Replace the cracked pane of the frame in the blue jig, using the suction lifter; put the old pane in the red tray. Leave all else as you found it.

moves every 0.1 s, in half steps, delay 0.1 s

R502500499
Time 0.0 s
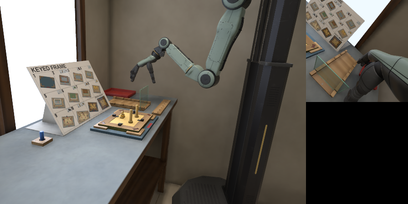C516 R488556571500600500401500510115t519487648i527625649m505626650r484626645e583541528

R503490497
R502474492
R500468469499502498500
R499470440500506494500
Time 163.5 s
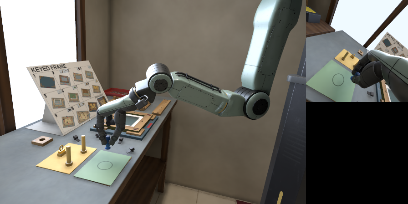C516 R465577398491600502405490528002t520545649i530566651m508567650r486552568e586542418

R501516473497498497500
R502514492
R502508499
R504506501
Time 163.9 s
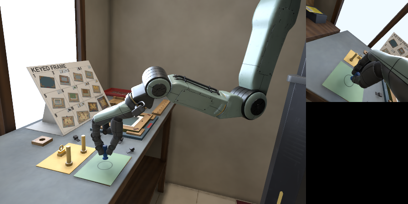C516 R465580392493600501404493528002t520545649i530566651m508567650r486552568e584542418

hold
hold
hold
R503518503499500502500
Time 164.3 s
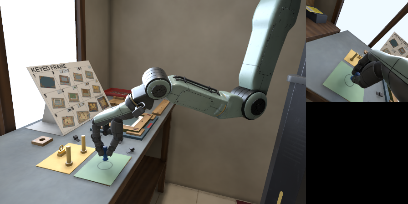C516 R465580392493600500404493528002t520545649i530566651m508567650r486552568e585542418

R503530503498500506500
R504530501
R504520501499500504500
R504512501
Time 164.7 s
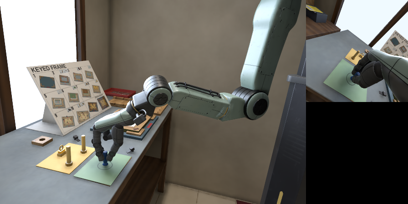C516 R465586392490600500404491528002t519545649i530566651m508567650r486552568e587543419

R502508501
hold
hold
R504502501
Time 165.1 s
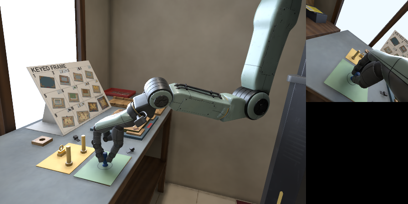C516 R465586392489599500404490528002t519545649i530565651m508567650r486552568e587543419

R504494501
R503478503
R502462507
R506456533
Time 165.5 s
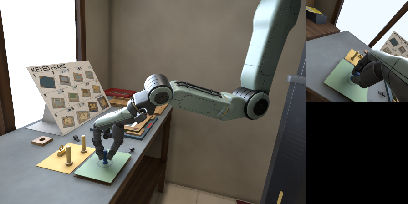C516 R465581392490599499404490528002t519545649i530565651m508567650r486552568e587543419

R508458564
R512476588
R513494601
R514502605
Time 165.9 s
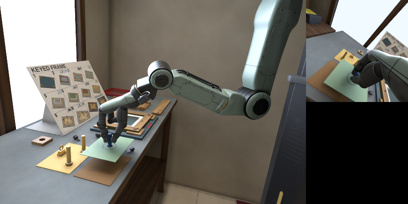C516 R467575407490599499404490528002t519545649i530565651m508567650r486552568e589543420

R514502605
R514502605
R513502607
R515502607500502500500
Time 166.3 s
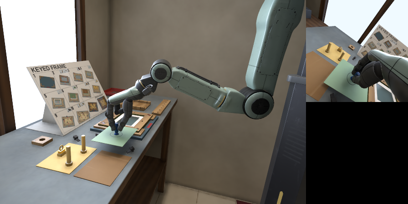C516 R469575433490599499404491527002t519545649i530565651m508567650r486552568e593543422

R514502605
R514502605
R514502605
R513502607
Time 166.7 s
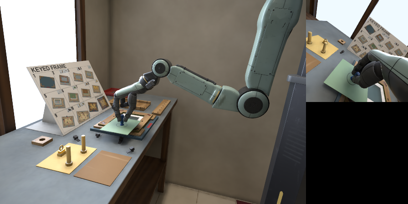C516 R471575455490599498404491528002t519545649i530565651m508567650r486552568e590543425

R515502605
R513504599
R512506586
R511506561
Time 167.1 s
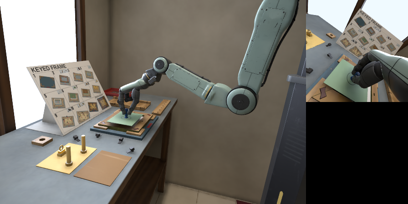C516 R473576477490599498404491528002t519545649i530565651m508567650r486552568e584542430

R507508537
R506510518
R504508507
hold
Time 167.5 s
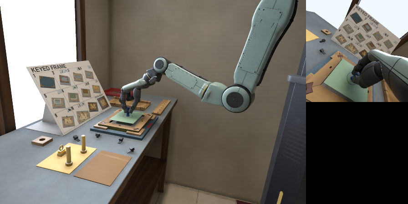C516 R474577482490599499404491528002t519545649i530565651m508567650r486552568e583542432

hold
hold
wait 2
R504506499
R507510496
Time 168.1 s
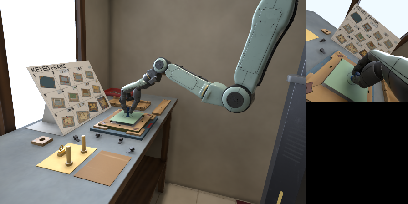C516 R474577481490599499405491528002t519545649i530565651m508567650r486552568e583542432

R507510498
R504508501
R503510503
R504512501
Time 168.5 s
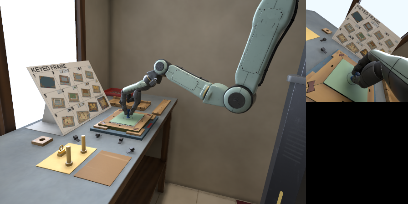C516 R474579481490599499405491528002t519545649i530565651m508567650r486552568e584542431

R504512501
R503510503
R503508503t503512496
R501506502
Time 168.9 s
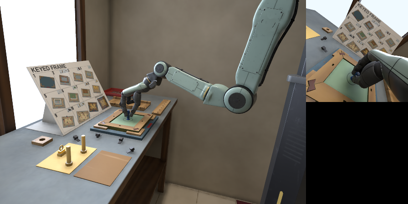C516 R474581481490599499405491528002t520545649i530565651m508567650r486552568e585542431

hold
hold
hold
R497502503493500486500
R490502506489500470500
